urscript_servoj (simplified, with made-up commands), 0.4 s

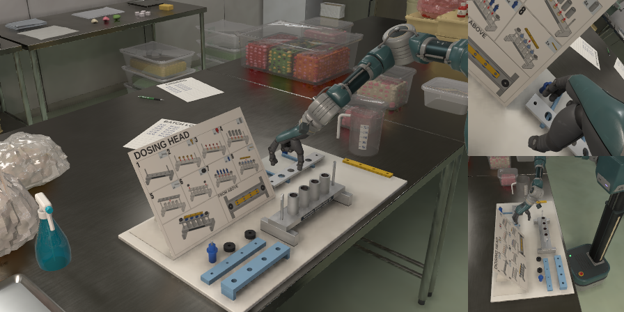R joints 87 36 -115 97 42 -54 88, 599 -96 110, 0 1 -100, 100 -3 0, 71, tips 15 3 125, 24 89 126, 6 89 126, -10 40 66, -21 39 60. Torso joints 775. Base. Camera 63 1232 861, 43 -78 -45, -88 -47 -1
servoj([1.5177, 0.6320, -2.0123, 1.6935, 0.7266, -0.9383, 1.5294])
rq_move(67)
set_thumb([0.015, 0.003, 0.125])
set_index([0.024, 0.089, 0.126])
set_middle([0.006, 0.089, 0.126])
set_ring([-0.010, 0.040, 0.066])
set_little([-0.021, 0.039, 0.060])
set_torso([0.775])
set_base([0.000, 0.000, 0.0000])

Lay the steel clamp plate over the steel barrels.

servoj([1.4642, 0.7394, -2.0320, 1.5929, 0.7019, -0.8852, 1.5576])
set_thumb([0.015, 0.004, 0.125])
set_middle([0.006, 0.090, 0.126])
set_little([-0.022, 0.040, 0.059])
set_torso([0.777])
set_base([0.000, 0.000, 0.0001])
